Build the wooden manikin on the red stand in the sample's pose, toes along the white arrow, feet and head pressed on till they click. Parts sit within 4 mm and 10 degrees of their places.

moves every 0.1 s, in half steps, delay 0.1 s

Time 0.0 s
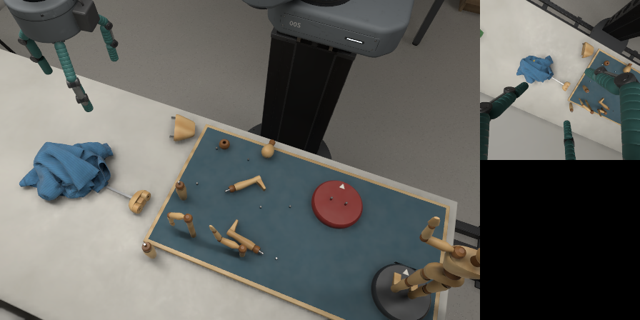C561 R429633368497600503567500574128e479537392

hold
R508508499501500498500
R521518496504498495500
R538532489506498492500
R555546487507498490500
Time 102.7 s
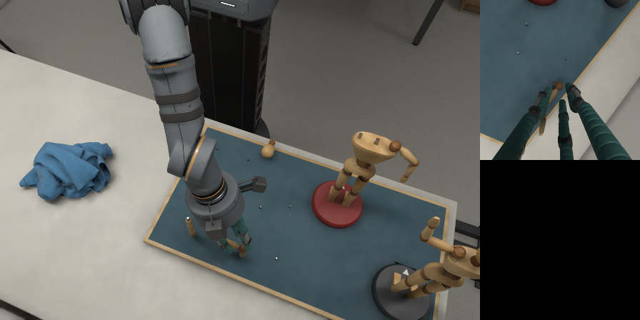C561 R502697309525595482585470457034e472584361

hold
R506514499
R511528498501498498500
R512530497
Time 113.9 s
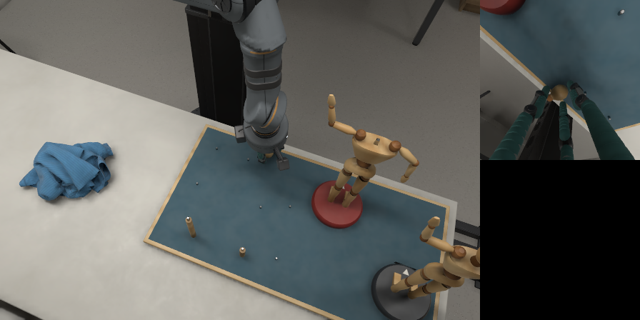C561 R522712377510596525461527412044e503584371

hold
hold
R500498500500500500460
R500500500500500500460
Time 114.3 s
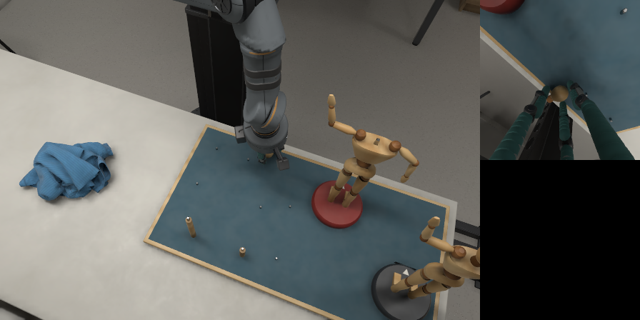C561 R522712377510596524461527412044e503585372

R500502500500500500460
R500500500500500500461
R500500500
hold
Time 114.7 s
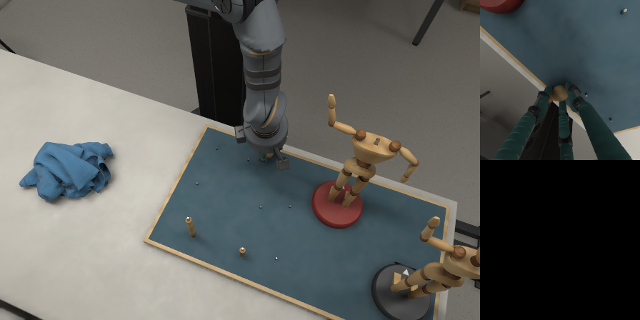C561 R522712377510596524461527412035e503585372

hold
hold
R500490500
R500476500500498500500
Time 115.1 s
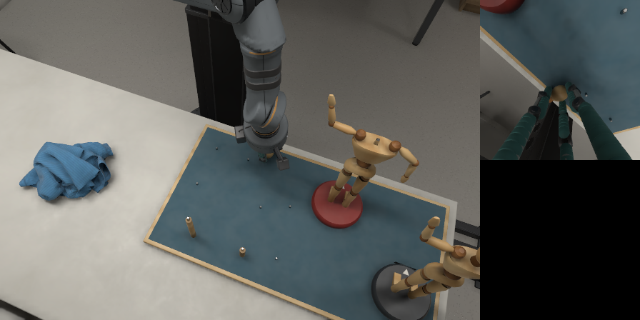C561 R522712377510596524461527412035e503585372

R504452498493488500500
R510432497484476498500
R518410493475464496500
R526396492472460494500e495400564
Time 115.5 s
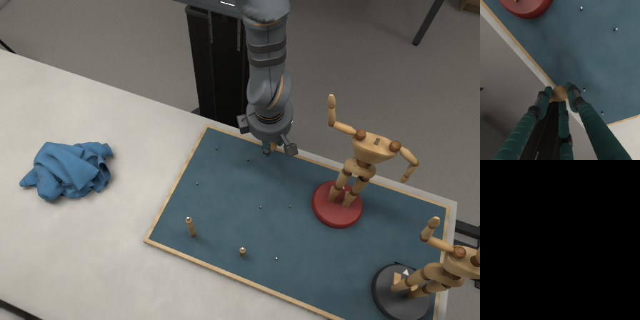C561 R524700377510598517473519406035e503574376

R531388489467458490500
R534386485465458486500
R536384485465460483500
R539386482465462483500
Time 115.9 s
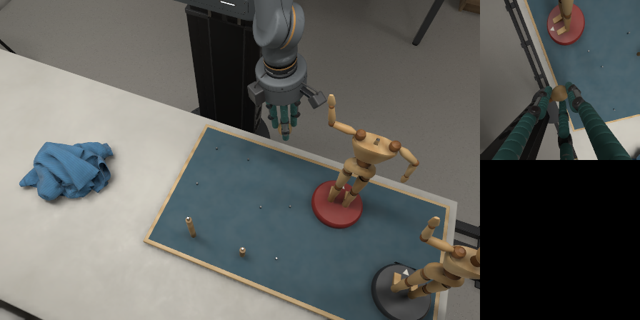C561 R531676374517598496505495400035e499552391

R540388480462466481500
R540394480463468479500
R534408481470474480500e433476559
R527424481476480482500e430504563
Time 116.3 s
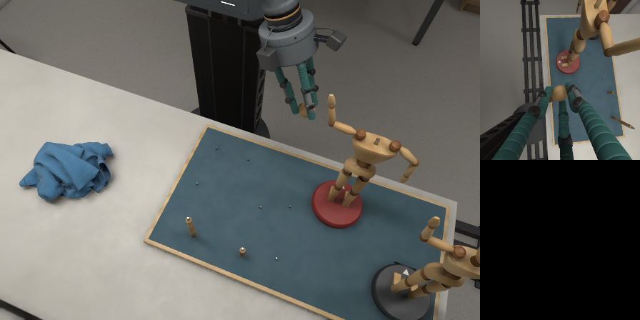C561 R539652370534591476526466409035e489536404

R525434486479484484500e442518567
R526444492482486487500e460522563
R527446488482486487500
R532440481481482486500
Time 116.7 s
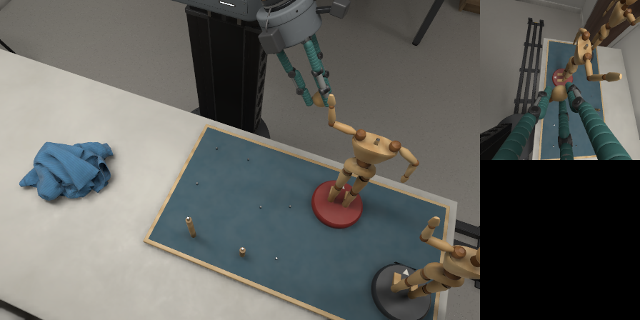C561 R543640367547582468531451419035e476538416

R532434477478480483500
R532432471476480482500
R532436464473480482500
R534440458471478485500
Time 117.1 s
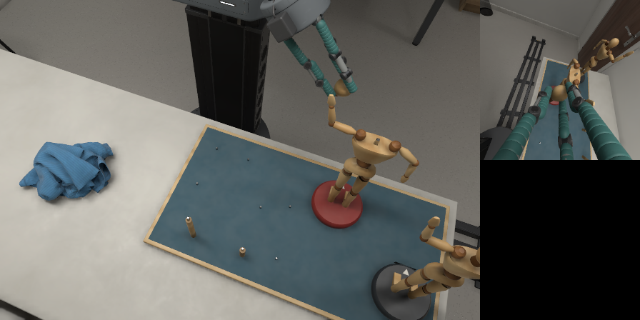C561 R551626362561570463535434433035e473541425

R535446454468476486500
R538452446464472485500e501528468
R537470435460470487500e505542454
R533498433462470491500e509554442
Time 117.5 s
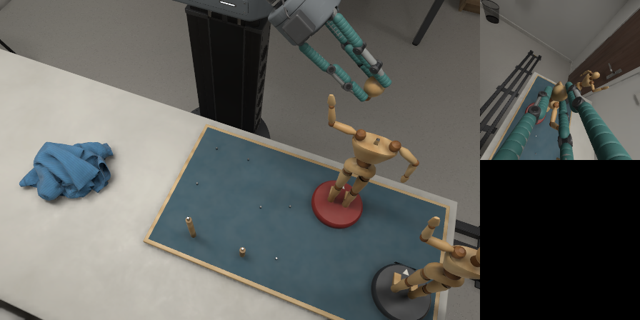C561 R559615352575553461538417459035e472545421

R525522444469474494500e509554434
R517536465480480497500e507546448
R508540483488488499500e508538463
R501536496494494501500
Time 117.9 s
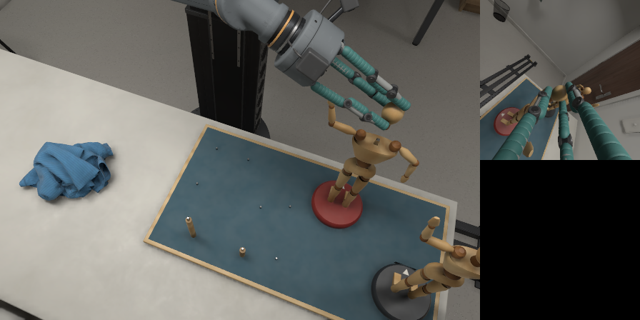C561 R564620341584543466539410482035e474555408

R500528500
R500520500
R500512500e502502494
Re501498496
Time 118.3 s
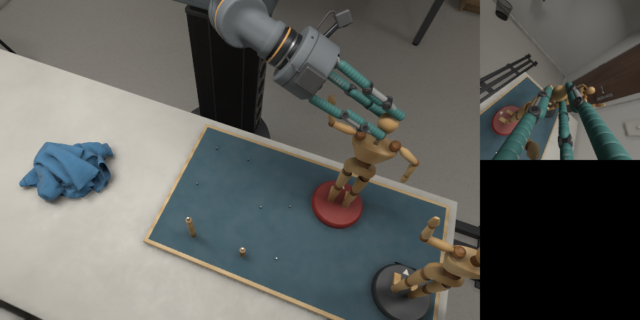C561 R564625341584543467540410485035e475560406

hold
hold
hold
R503508502501500498500
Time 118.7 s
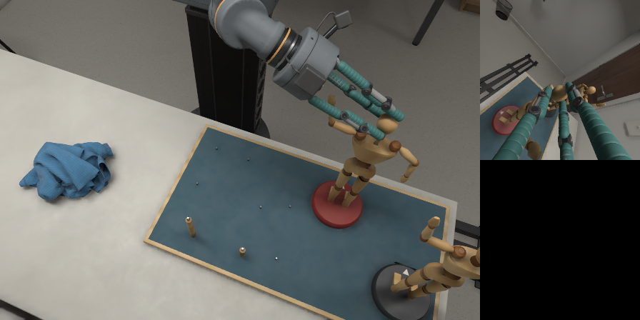C561 R564626341584543467540410484035e475559405

R503516502
R504516501501500498500
R502512501
R500508500
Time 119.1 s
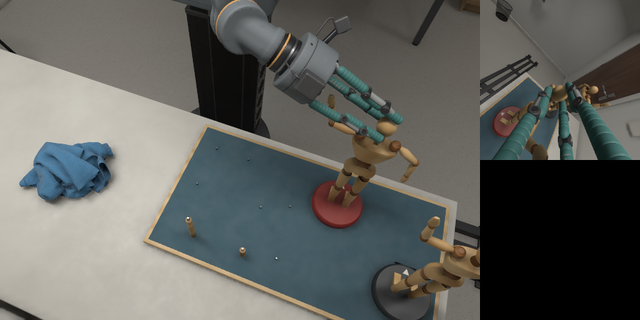C561 R565628341585542467539409484035e476561404

R500508500
R500506500
R500504500
hold
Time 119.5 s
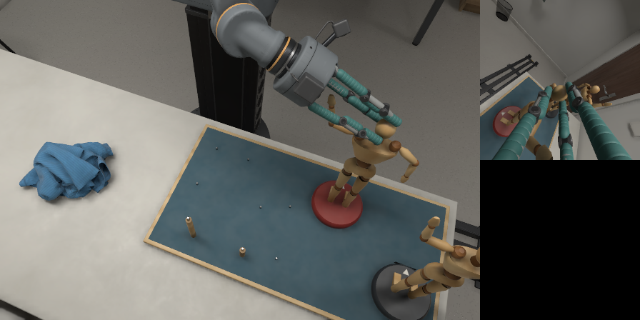C561 R565630341585542467539409484035e476563404

hold
hold
R500508500
R500516500
R501518498500500503500
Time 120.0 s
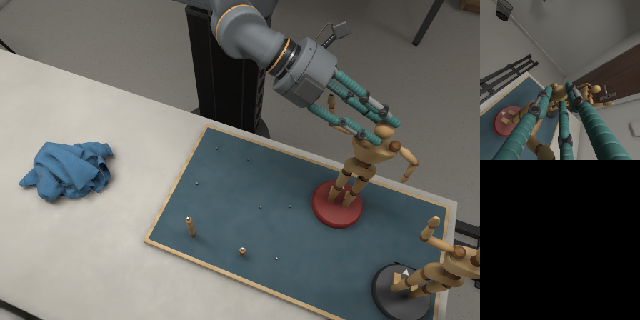C561 R565631341584543467539409484035e476563404

R503516500501500506500
R503518500
R501520498502500507500
R500522500
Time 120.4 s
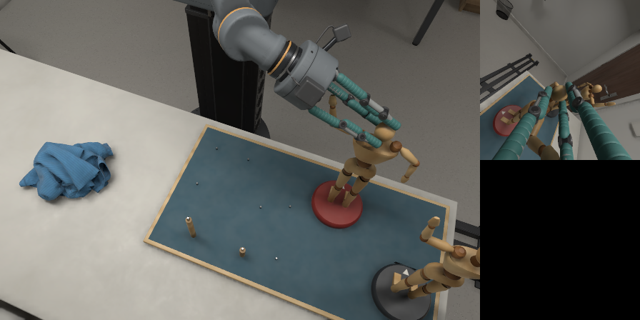C561 R565632341584543467540410484035e477564403

R500520500502500504500
R499514502502500501500
R498506503500500500500
R497504500498500499500
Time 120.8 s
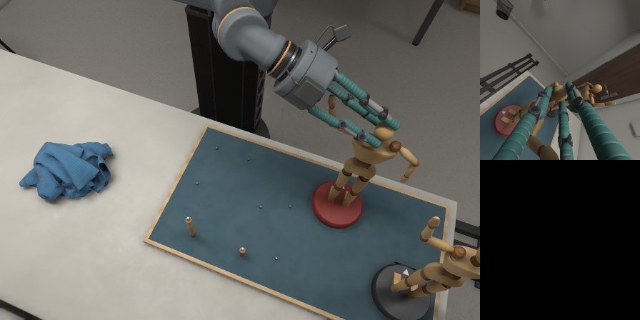C561 R565632341584543467540410484035e477564403

hold
hold
R500504500502500501500
hold
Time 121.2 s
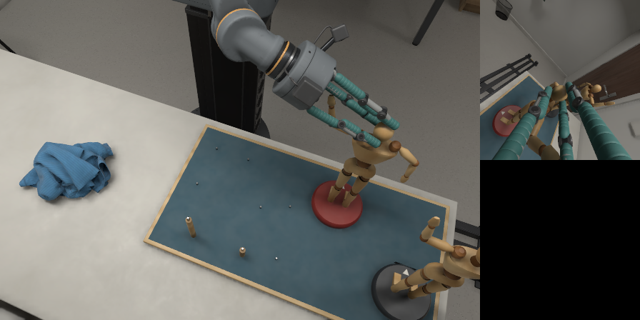C561 R565632341584542467539409484035e476564404

hold
R501510498500500503500
R504518498504500505500
R504522498505500506500
